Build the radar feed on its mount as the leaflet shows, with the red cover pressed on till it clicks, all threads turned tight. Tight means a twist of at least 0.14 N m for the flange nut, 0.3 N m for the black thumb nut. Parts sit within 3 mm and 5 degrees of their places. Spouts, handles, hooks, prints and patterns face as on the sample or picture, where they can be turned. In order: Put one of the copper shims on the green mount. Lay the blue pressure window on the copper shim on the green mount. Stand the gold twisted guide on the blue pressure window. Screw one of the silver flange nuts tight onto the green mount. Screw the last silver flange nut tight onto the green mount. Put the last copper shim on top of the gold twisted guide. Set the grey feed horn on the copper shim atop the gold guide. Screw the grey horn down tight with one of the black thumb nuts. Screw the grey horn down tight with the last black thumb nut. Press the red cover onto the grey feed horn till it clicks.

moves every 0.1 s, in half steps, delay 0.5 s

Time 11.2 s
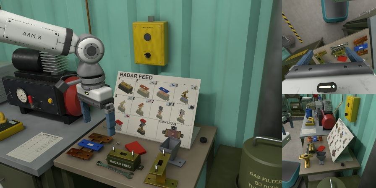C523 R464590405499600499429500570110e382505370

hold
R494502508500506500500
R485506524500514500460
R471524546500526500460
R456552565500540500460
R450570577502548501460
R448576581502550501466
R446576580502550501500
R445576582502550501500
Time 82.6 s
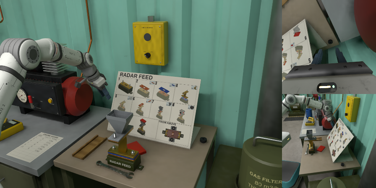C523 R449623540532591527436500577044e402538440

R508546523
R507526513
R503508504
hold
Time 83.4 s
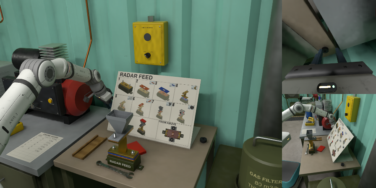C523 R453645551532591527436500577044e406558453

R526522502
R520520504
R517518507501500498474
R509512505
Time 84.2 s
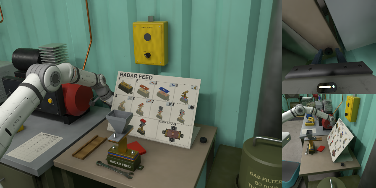C523 R460652551532591527436500577044e410564454

R498496499
R486484497
R471470496
R464460495
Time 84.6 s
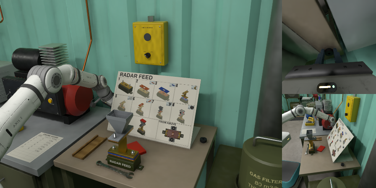C523 R460653552533590527436500577029e411565455

R466458491
R474448481
R481436472
R484428466
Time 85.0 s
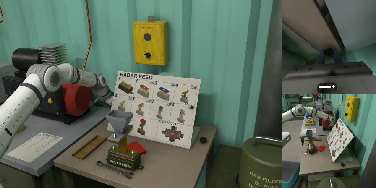C523 R459651552533590528436500577028e410564454

R485426465
R486416458
R486406450
R494410440499510502500
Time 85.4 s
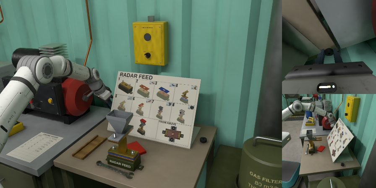C523 R452640549533590528436500577028e406555451

R503424436499524502500
R519448431499542502500
R529468425498556499500
R536484424498566499500
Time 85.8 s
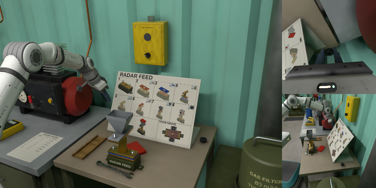C523 R449623541533590528436500577028e403542442

R538492425500570500500
R540498426499570502500
R539498428499568502500
R536498428500568500500
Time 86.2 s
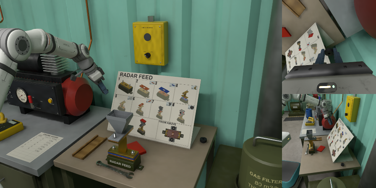C523 R451609526537591520454499589028e400530431

R534498428500570500500
R534498428499570502500
R534498428499570502500
R534498428498568499500
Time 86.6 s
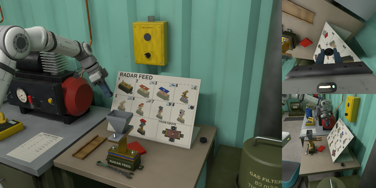C523 R459607510542591499503500600028e401527428

R531496428498568499500
R530498430500570500500
R530498430499570502500
R530496432499568502500
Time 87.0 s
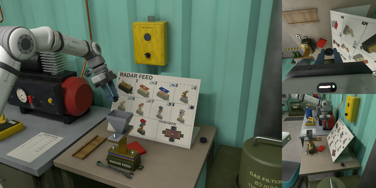C523 R466607495536591478552500585028e406528427

R530498432500568500500
R530498432500568500500
R526498434500566500500
R514504440500550500500
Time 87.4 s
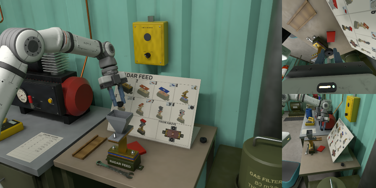C523 R473607479520591463588500548028e412529425

R500508448500530500500
R496504469500514500500
R497502489
hold
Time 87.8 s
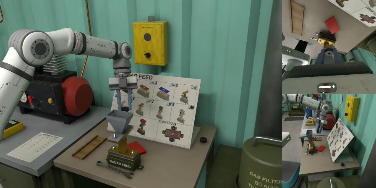C523 R479606465500591458600500499028e420530421

hold
R499510497
R500524496
R500524496
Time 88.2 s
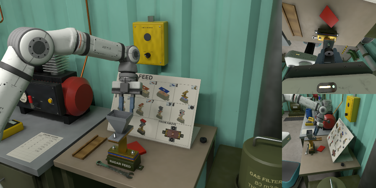C523 R480607456491591459598500478028e423528415

R501520498
R500520500
R500522500500502500500
R500514500500512500500
